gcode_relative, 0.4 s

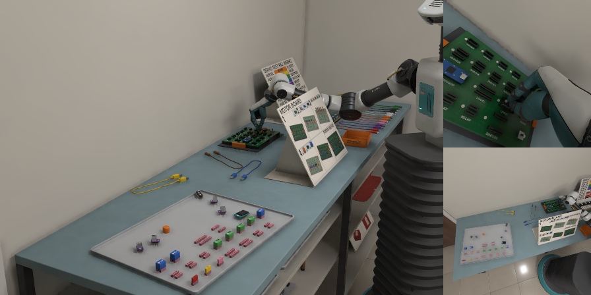R 498 -618 56, -6 5 -100, 75 -65 -7, 0, tips 15 42 124, 23 49 125, 6 49 125, -10 40 64, -21 39 58. Base. Camera 1176 1590 722, -21 -92 -31, -97 22 0

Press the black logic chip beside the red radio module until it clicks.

G91 G1 X-0.4 Y0.3 Z-7.3 A0.0 B0.0 C0.0 S0.6
M100 (thumb) -0.1 0.3 -0.5
M100 (index) 0.3 0.4 -0.3
M100 (middle) 0.2 0.2 -0.3
M100 (ring) 0.0 -0.1 -1.7
M100 (little) -0.3 1.1 -2.0
